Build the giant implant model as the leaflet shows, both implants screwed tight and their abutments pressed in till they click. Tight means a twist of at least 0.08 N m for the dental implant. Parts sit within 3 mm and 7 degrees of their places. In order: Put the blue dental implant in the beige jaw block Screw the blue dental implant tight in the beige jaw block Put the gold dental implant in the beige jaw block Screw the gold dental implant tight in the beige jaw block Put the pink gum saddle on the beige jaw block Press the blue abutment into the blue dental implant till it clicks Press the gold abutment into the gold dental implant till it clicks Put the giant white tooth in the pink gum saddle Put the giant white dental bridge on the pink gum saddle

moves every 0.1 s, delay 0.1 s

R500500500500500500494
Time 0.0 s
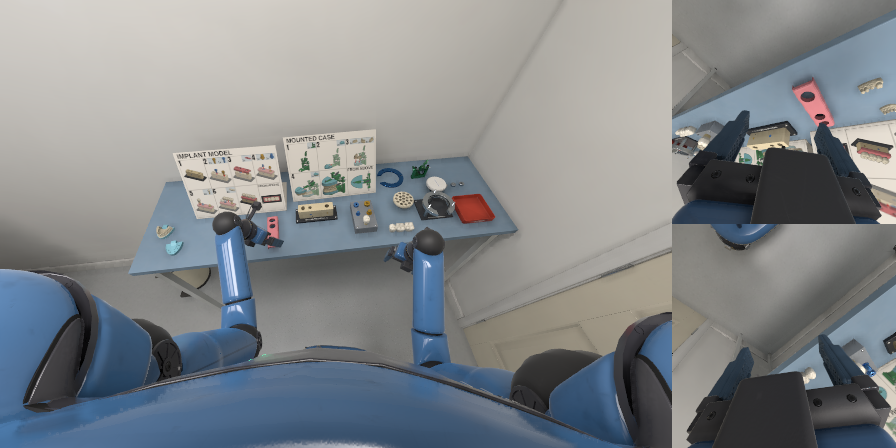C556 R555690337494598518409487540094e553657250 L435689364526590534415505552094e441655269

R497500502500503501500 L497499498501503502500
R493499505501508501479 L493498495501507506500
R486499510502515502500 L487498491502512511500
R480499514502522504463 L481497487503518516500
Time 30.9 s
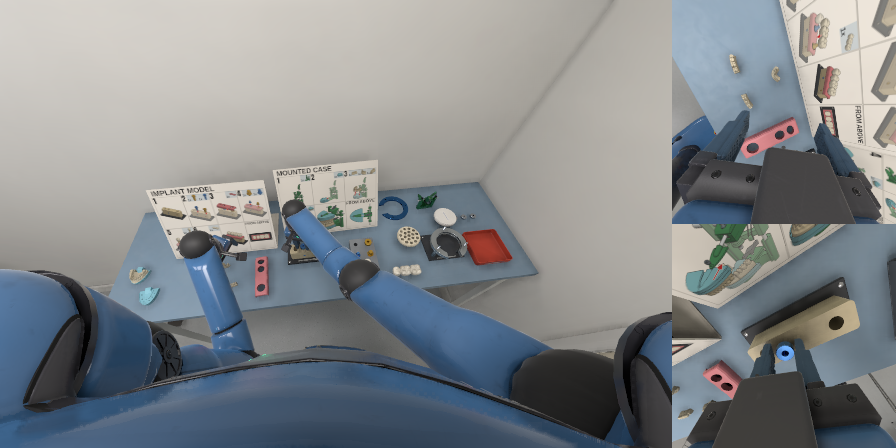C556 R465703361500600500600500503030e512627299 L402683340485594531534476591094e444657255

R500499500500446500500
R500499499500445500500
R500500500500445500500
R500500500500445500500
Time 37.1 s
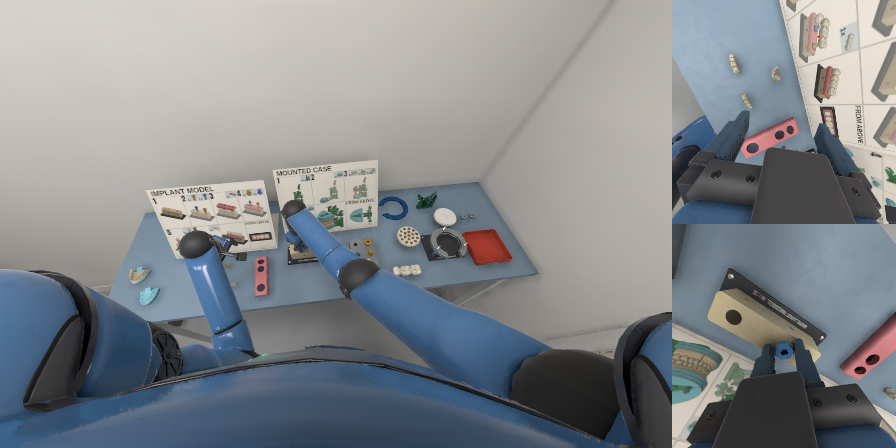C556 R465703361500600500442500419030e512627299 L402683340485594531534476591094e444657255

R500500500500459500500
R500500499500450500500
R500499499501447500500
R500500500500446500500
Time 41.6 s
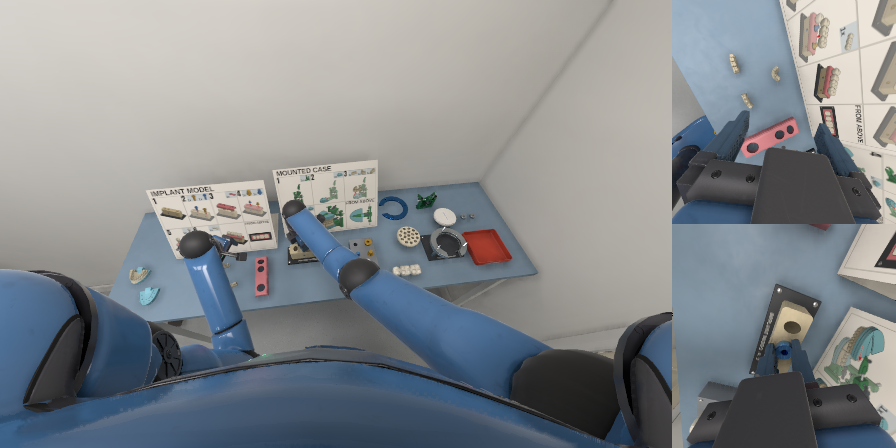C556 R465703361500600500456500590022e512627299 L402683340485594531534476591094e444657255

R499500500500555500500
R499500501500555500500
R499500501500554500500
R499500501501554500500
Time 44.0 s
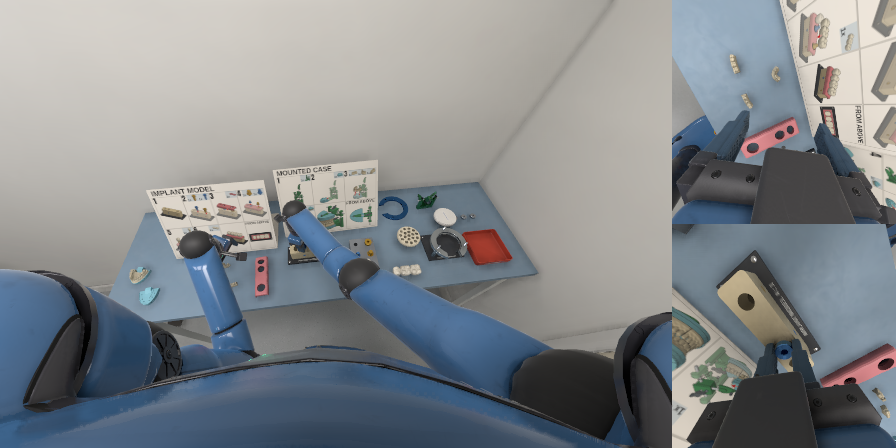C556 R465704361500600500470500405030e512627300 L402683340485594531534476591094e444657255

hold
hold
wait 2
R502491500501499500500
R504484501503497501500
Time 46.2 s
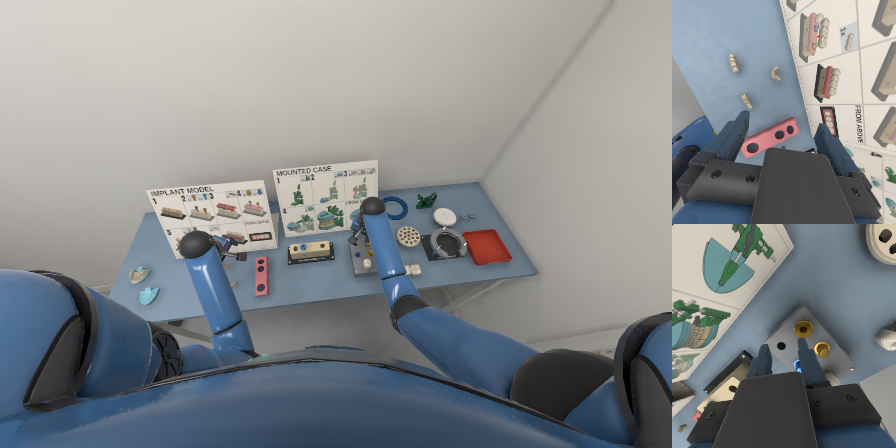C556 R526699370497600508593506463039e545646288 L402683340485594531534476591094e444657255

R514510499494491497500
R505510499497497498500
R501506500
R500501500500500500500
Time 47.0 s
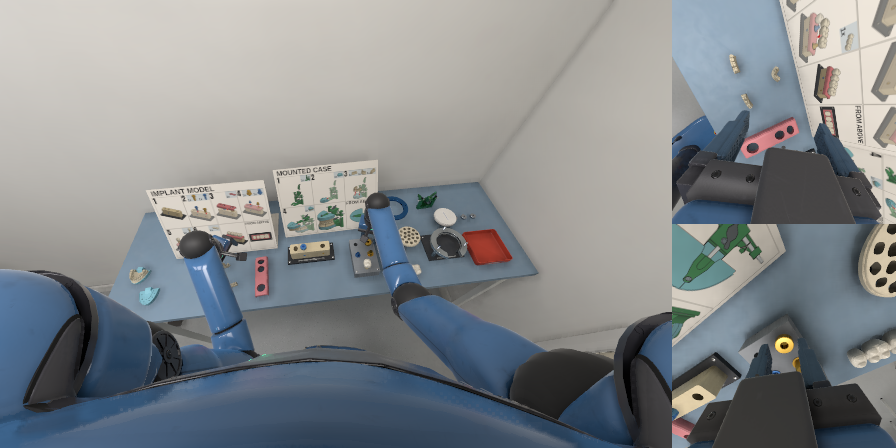C556 R531705370500600500596500474039e545644291 L402683340485594531534476591094e444657255

R500512500
R500509499
R500505499
hold
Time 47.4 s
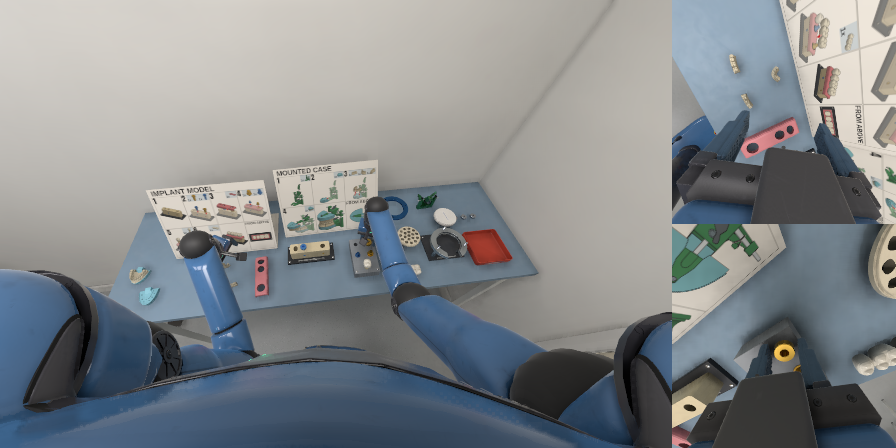C556 R531709370500600500596500474039e545644291 L402683340485594531534476591094e444657255

hold
R500499500500500500461
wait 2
R500500500
hold
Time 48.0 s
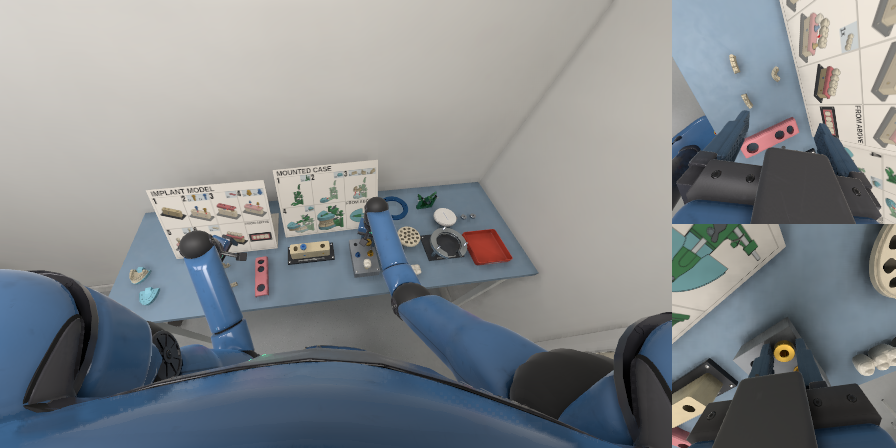C556 R531709370500600500596500474026e545644291 L402683340485594531534476591094e444657255

hold
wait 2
R500494500
R500486500
R500478500
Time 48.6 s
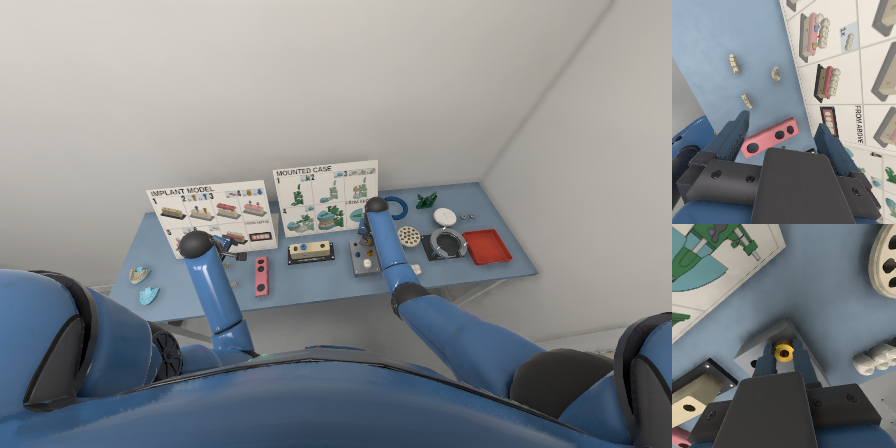C556 R531708370500600500596500474026e545644291 L402683340485594531534476591094e444657255

R500474500
R500476500
R500480499
R500485500
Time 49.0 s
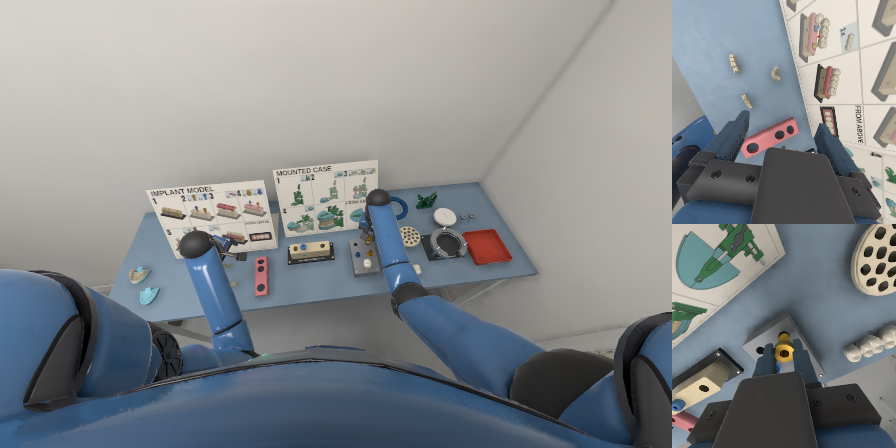C556 R531698370500600500596500474026e545644291 L402683340485594531534476591094e444657255

R500491500
R500495500
hold
hold
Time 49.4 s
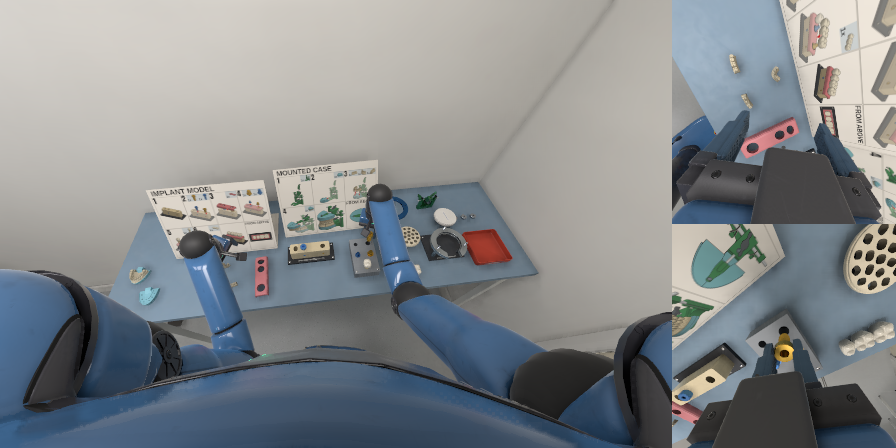C556 R531693370500600500596500474026e545644292 L402683340485594531534476591094e444657255

hold
R495500499500494500500
R488499498500488500500
R480498498500481500500
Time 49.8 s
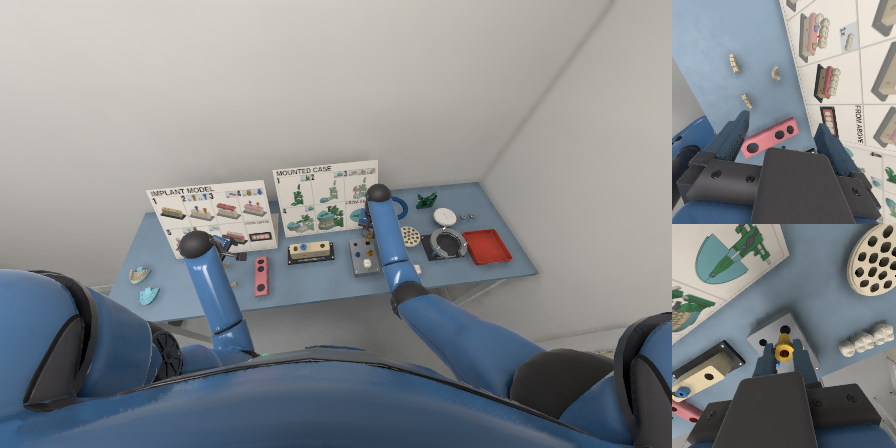C556 R529693369500600500598500482026e544644291 L402683340485594531534476591094e444657255

R473497497500474500500
R470496496500471500500
R469496496500470500500
R469497496500469501500
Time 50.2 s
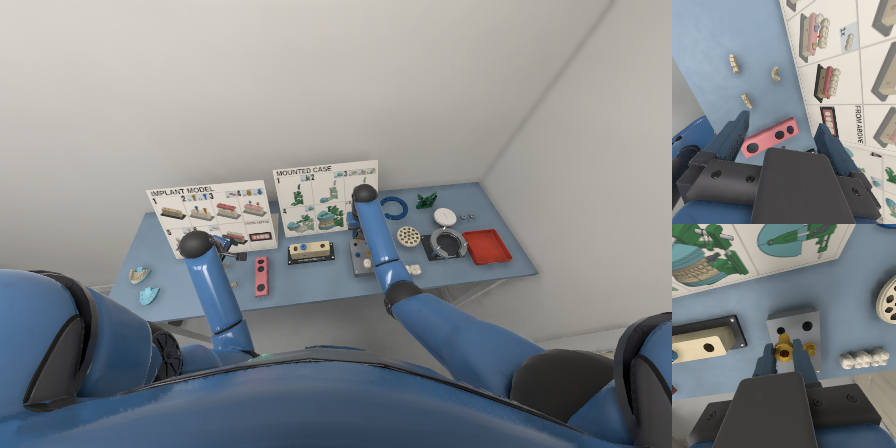C556 R518692368500600500598500519026e540643292 L402683340485594531534476591094e444657255

R469497496500469501500
R469498496500469500500
R469498496500469500500
R469498496500469500500
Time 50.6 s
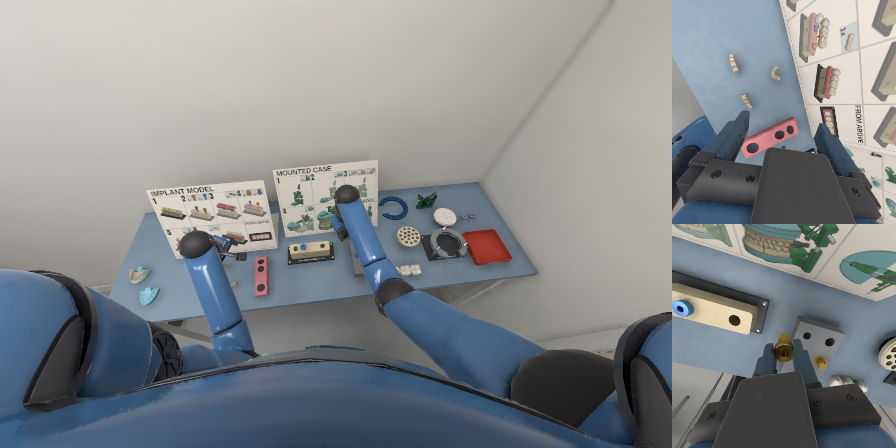C556 R503691366500600500575500567026e533641293 L402683340485594531534476591094e444657255

R469499496500470501500
R470499496500471501500
R472499497501473500500
R477500497501477500500
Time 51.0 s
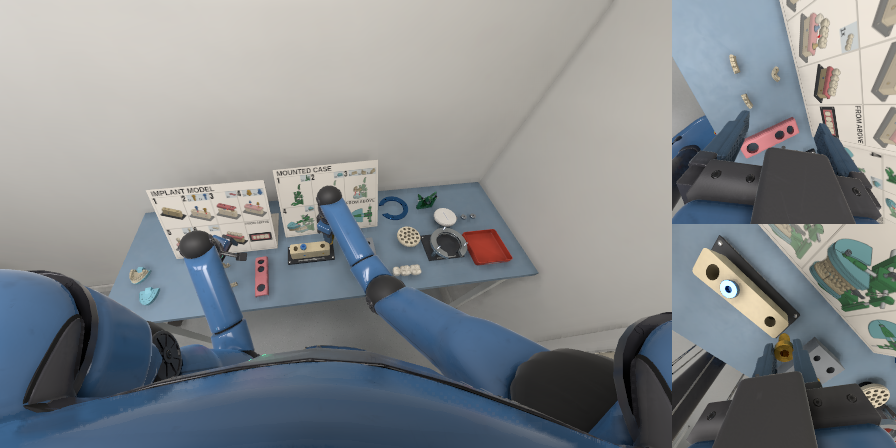C556 R490691364500600500538500592026e527638294 L402683340485594531534476591094e444657255

R482501498500482500500
R489504498500489500500
R496507499500495500500
R499505500
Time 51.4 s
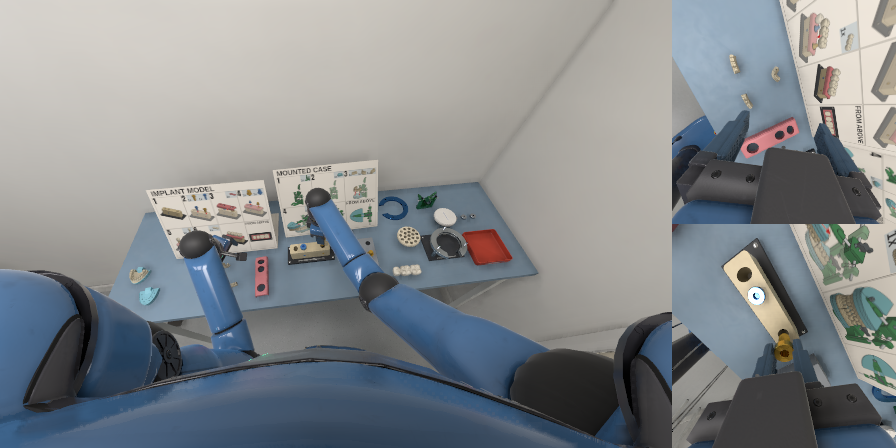C556 R484693364500600500520500598026e524637295 L402683340485594531534476591094e444657255

hold
hold
hold
R500500499
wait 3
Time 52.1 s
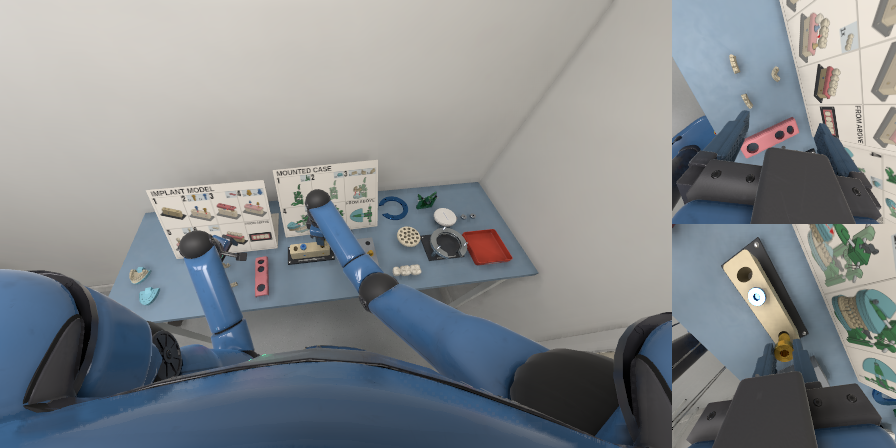C556 R484694364500600500520500598026e524637295 L402683340485594531534476591094e444657255

R500500499
R500502499
R500503499
R500504500
R500505500
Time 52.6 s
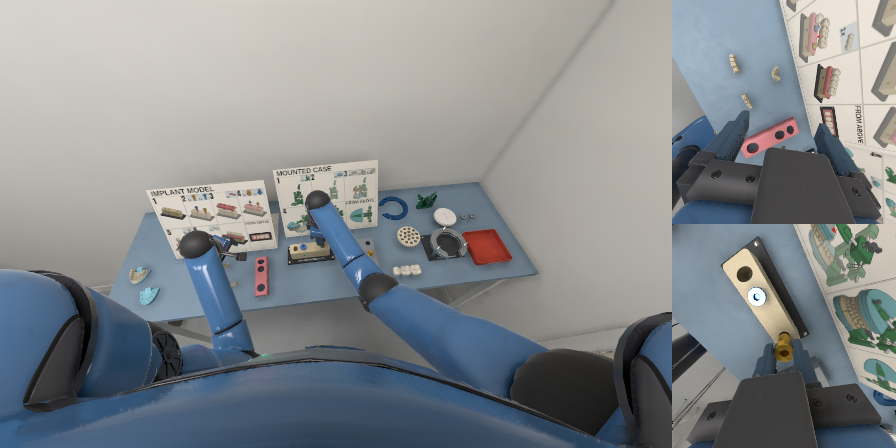C556 R484695364500600500520500598026e524637295 L402683340485594531534476591094e444657255

R500505500
R500505500
R500505500
R500505500
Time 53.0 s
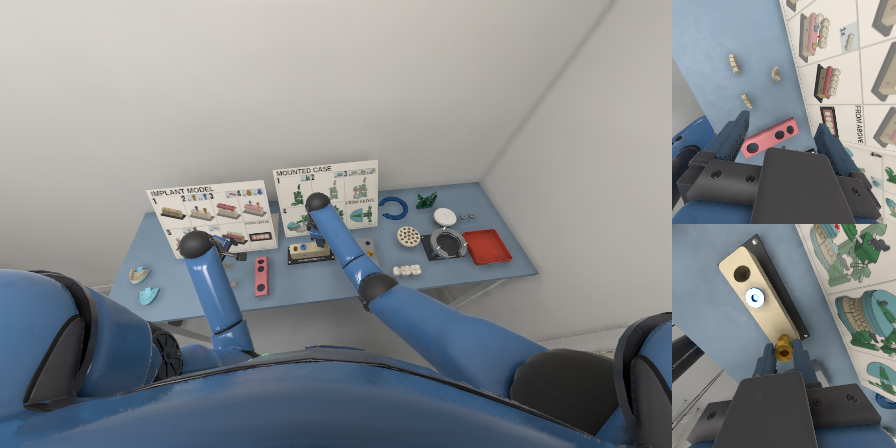C556 R484697364500600500520500598026e524637295 L402683340485594531534476591094e444657255

R500505500
R500505499
R500504500
R500505500
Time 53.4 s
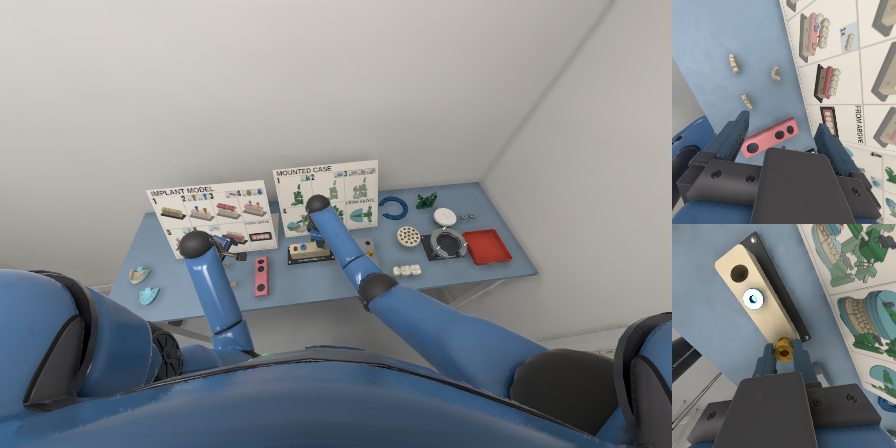C556 R484700364500600500520500598026e524637295 L402683340485594531534476591094e444657255

R500505500
R500504499
hold
hold
R500502500500510500500
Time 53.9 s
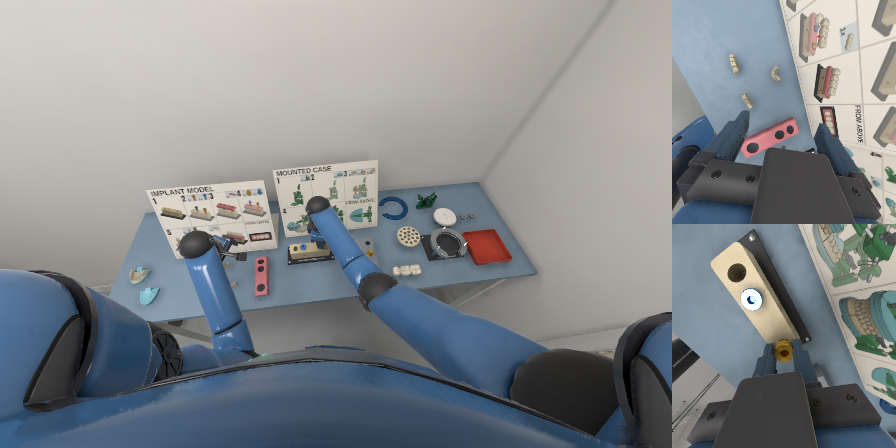C556 R484701364500600500520500598026e524637295 L402683340485594531534476591094e444657255

R500502500500523500500
R500502500500538501500
R500502499500549501500
R500502499500554500500
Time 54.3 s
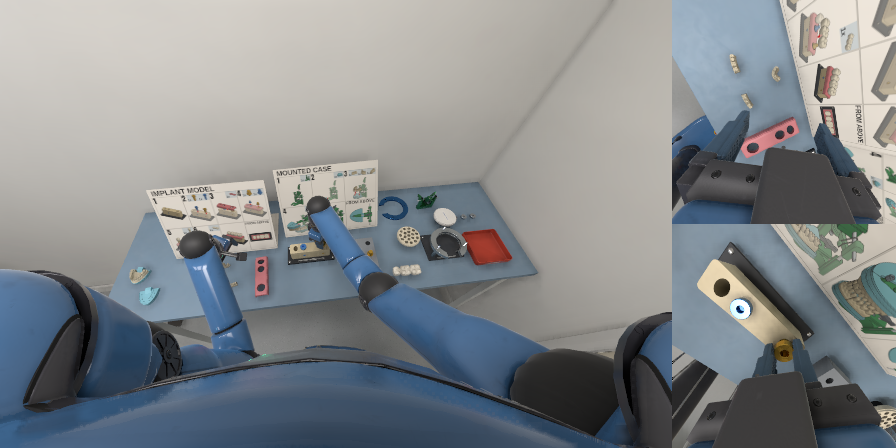C556 R484701364500600500551500586026e524637295 L402683340485594531534476591094e444657255

R500502499500555500500
R500502499500555500500
R500502499500556500500
R499502499500556500500
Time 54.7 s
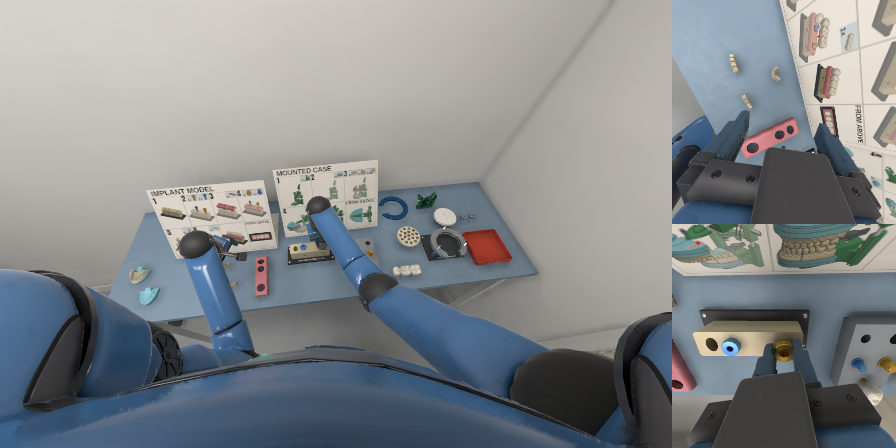C556 R484701364500600500598500521026e524637295 L402683340485594531534476591094e444657255

R499502499500555500500
R499502499500555500500
R499502499500555500500
R499502499500555500500
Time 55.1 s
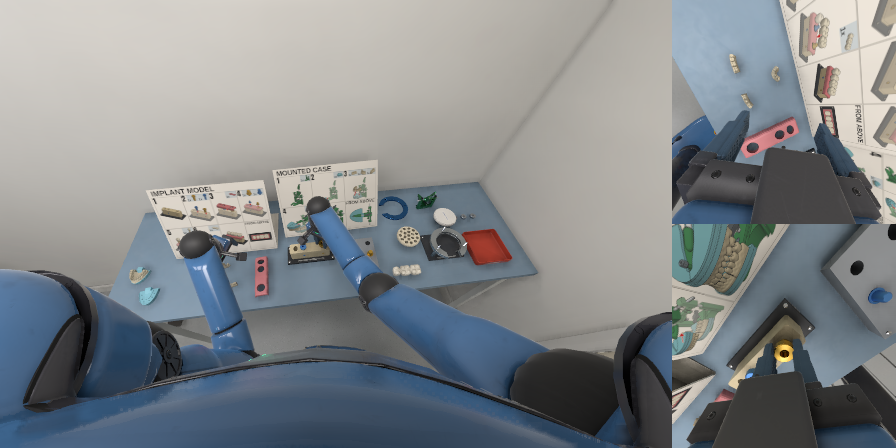C556 R484701364500600500575500434026e524637295 L402682340485594531534476591094e444657255

R499502499500556500500
R499502499500556500500
R499502500500555500500
R499502500500555500500
